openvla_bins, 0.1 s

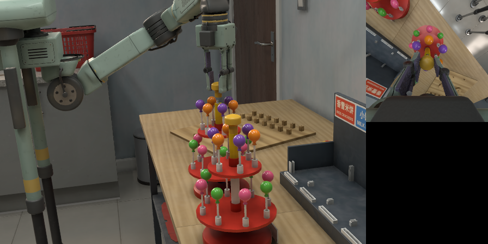R 87 -96 1209, 7 96 28, -79 -12 60, 31. Base. Camera 544, -6 -96 -28

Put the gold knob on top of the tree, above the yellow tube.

128 129 129 128 128 128 0 128 128 128
